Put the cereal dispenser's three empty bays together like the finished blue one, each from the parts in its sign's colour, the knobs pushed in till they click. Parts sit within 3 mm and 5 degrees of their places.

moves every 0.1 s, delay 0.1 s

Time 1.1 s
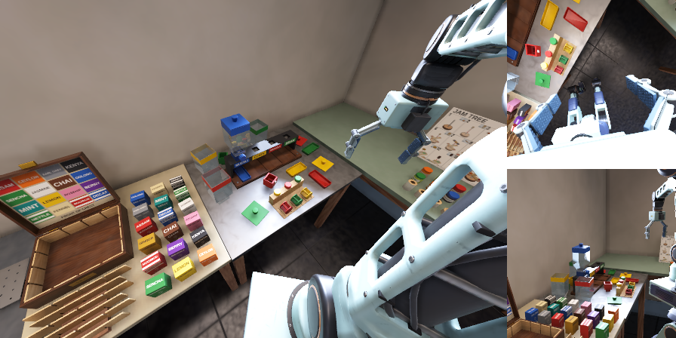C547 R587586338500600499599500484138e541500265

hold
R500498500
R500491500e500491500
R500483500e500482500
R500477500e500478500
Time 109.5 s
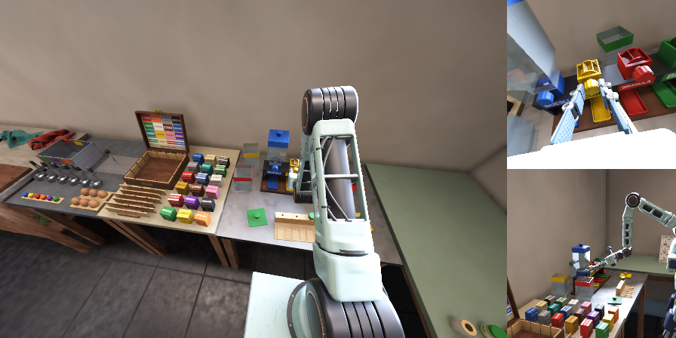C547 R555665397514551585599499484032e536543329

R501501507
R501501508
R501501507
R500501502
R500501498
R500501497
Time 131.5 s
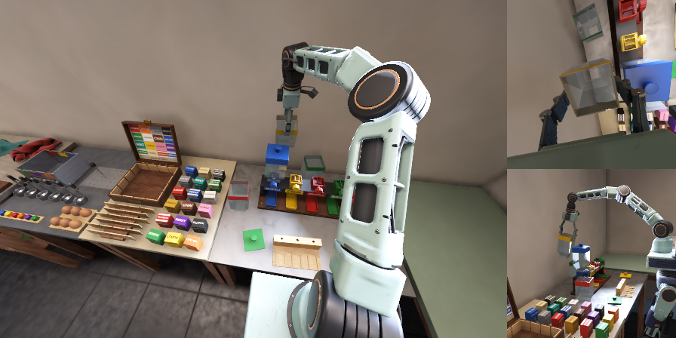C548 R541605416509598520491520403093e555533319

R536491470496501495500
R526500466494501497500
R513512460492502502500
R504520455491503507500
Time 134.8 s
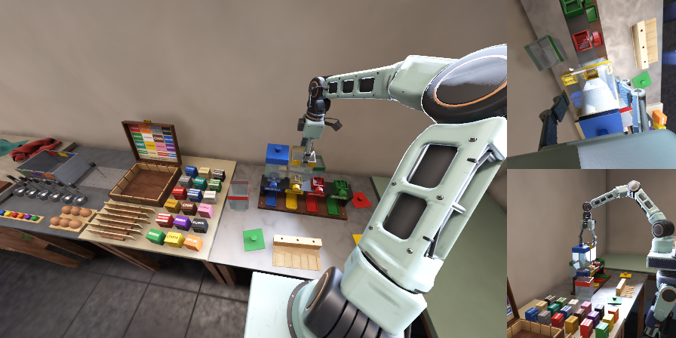C547 R553623383500600501484500401093e572524302

hold
hold
R500500500
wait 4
R500500500
R500502500
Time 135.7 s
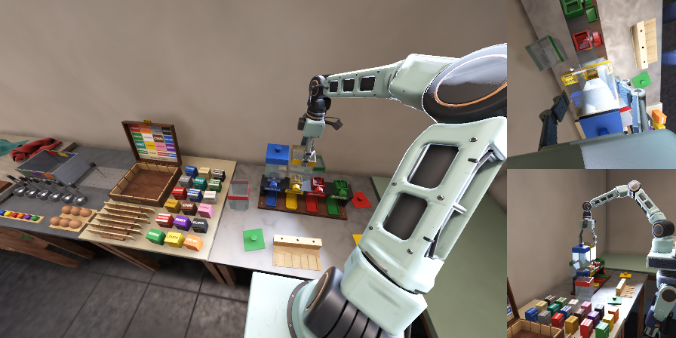C547 R553622384500600501484500401093e572524302

R500503500
R500503500
R500503500
R500504500
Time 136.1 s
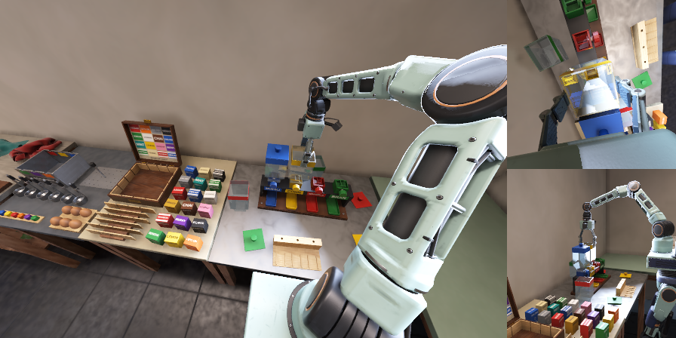C547 R553624384500600501484501401093e572525303

R500504500
hold
R500500499500500501500
hold
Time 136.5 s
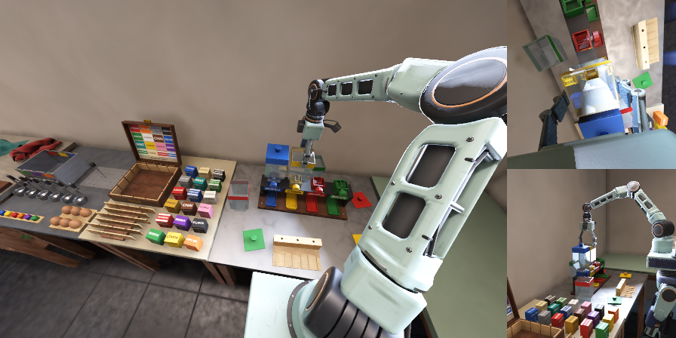C547 R553625384500600500484500401093e572525303

hold
R499500500500500500512
hold
R500500500
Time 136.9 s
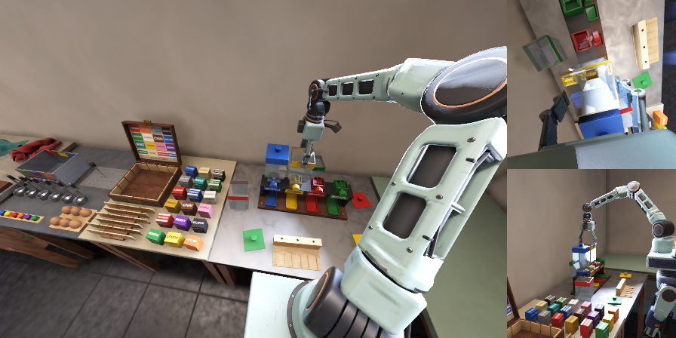C547 R553625384499600501484500401098e572525303

hold
hold
hold
R500486500
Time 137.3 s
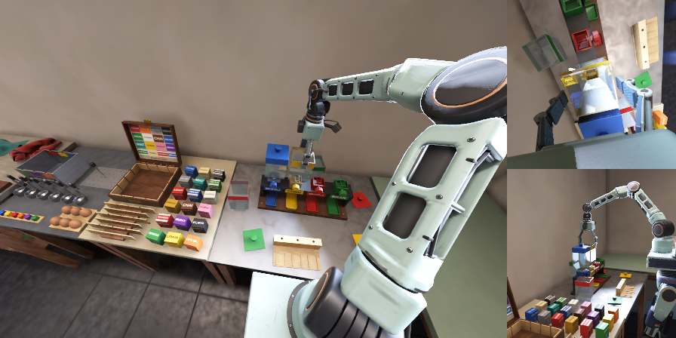C547 R553625384499600501484500401106e573525303

R501473501500499500496
R507472502499498500500
R517480506497497499500
R535491515496493499500
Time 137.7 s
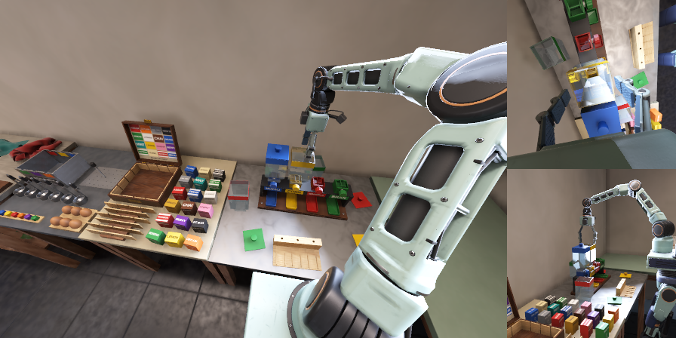C547 R557614385500600499487499401101e572524302

R547504523495490499500
R545521529497492500500
R535535534500495500500
R526544536503498500500
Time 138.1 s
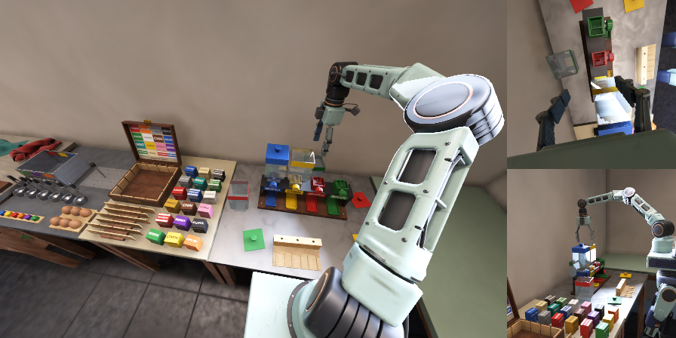C547 R573620395500600494498494400101e577535310

R519549538504501501500
R517552539504501500500
R515550536504500499500
R510543526
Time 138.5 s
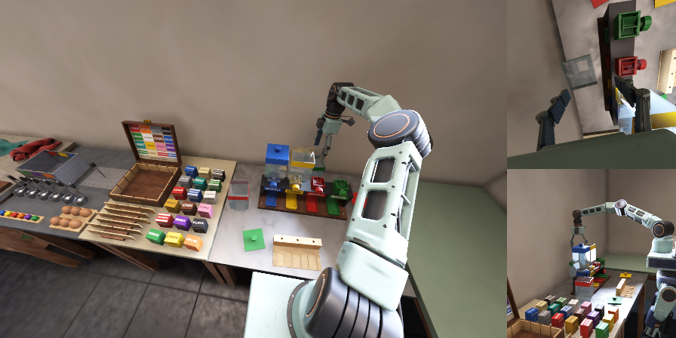C548 R583643413499600498498498400102e577562327

R507536515503500498500
R503526507
R500517503
R500510501
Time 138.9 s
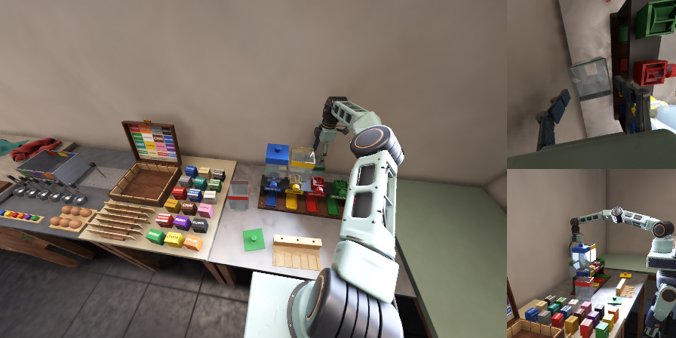C547 R585655417500600501498501400101e576570330

hold
hold
hold
hold
R500511500500501500500
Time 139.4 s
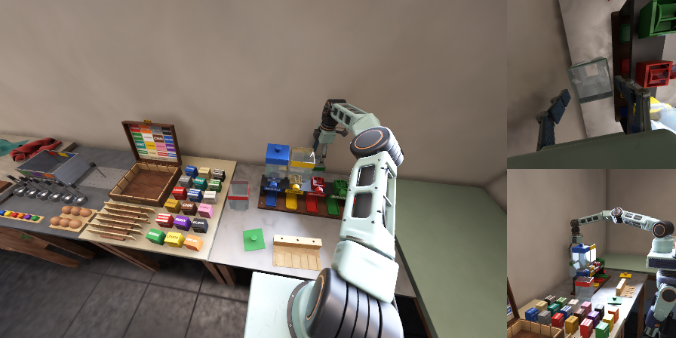C547 R585656417501600501498501400101e576570330

R501522500
R501526500
R500523501
R500514500
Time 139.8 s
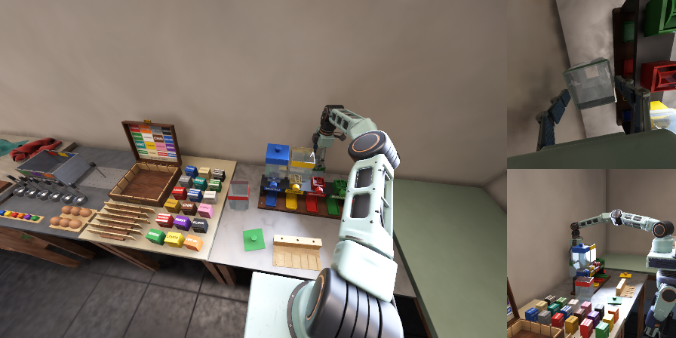C548 R585664417501600501497501400102e576574331

hold
hold
R500499500500501500487
hold
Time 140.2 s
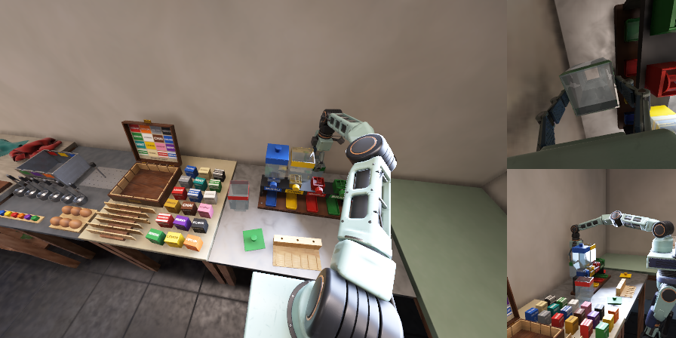C547 R585667417501600501497501400101e576576331

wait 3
R500500500500500500494
hold
hold
R501484499
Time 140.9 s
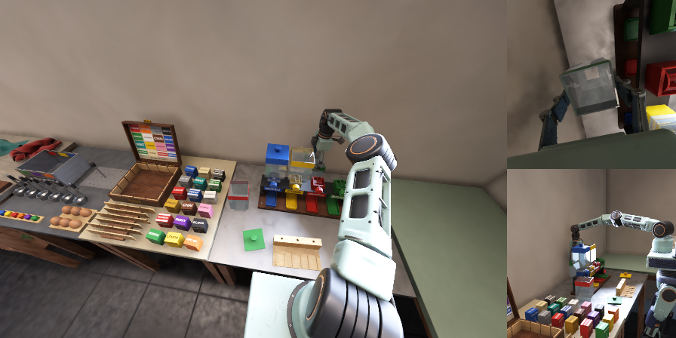C547 R585667417501600501496501400093e576576331

R503467496e502476494
R509452488501500500500
R515447479501501500500
R519445473502502500500
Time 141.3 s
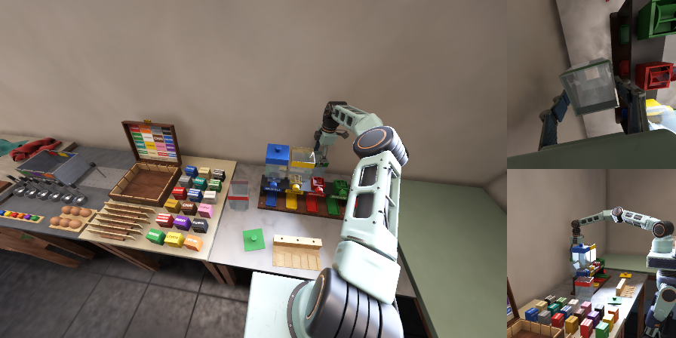C548 R587655414501600502497502400093e578566328

R519447470502502499500
R518447470502502499500
R519448469502502499500
R519452464501503500500
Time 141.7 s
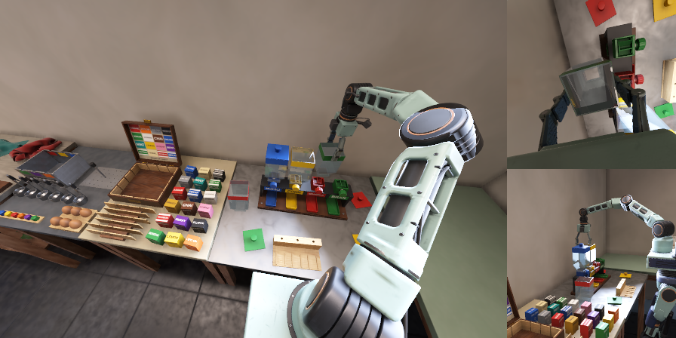C547 R596629400503600506493506400093e587541308

R520459459499504500500e502466462
R519475455497505502500e502474467
R517492456495505503500
R513506468495504502500
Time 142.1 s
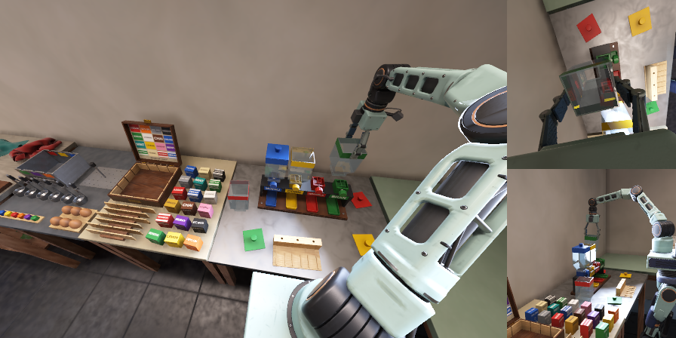C547 R605614382502600505487505401093e589529292

R506514483497502501500
R501516495
R500514499
R500508500
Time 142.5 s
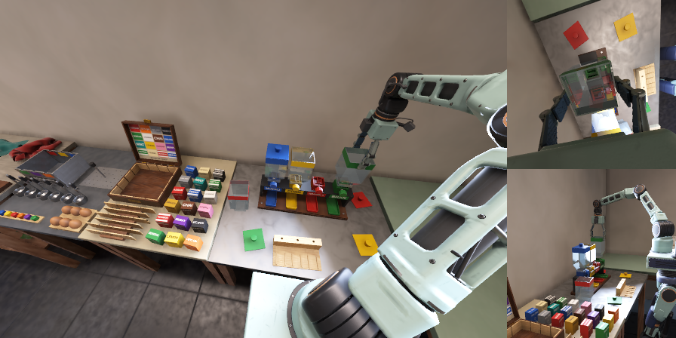C547 R607620375501600501484501401093e591529291

R500503500
hold
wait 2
R500500500
R501502500500501500500
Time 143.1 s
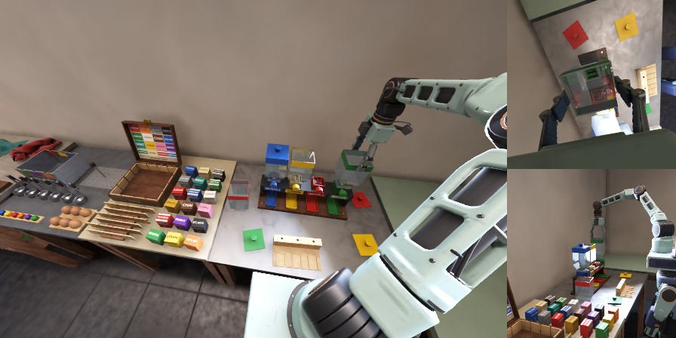C547 R607622375501600501484501401093e591530291

R501504500
R501504501
R500504500
R500504500
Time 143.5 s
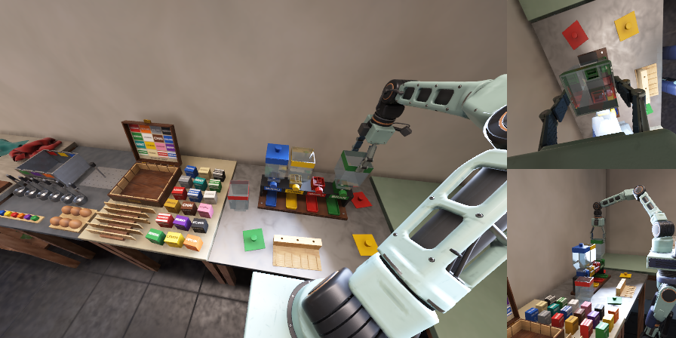C547 R607623375500600501483501401093e591530291

R500503500
R500501500
hold
hold
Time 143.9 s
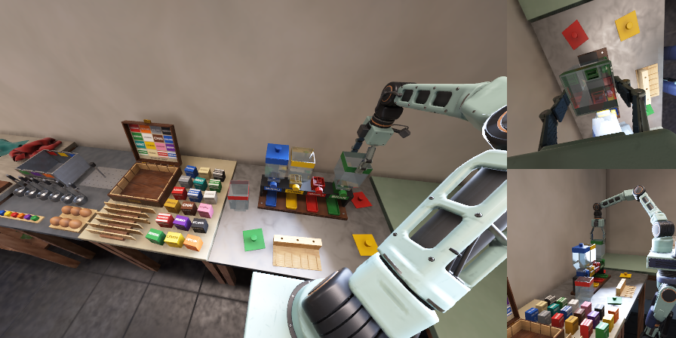C547 R607625375501600501483501401093e592531292

R500500500500500501512
hold
hold
hold
hold
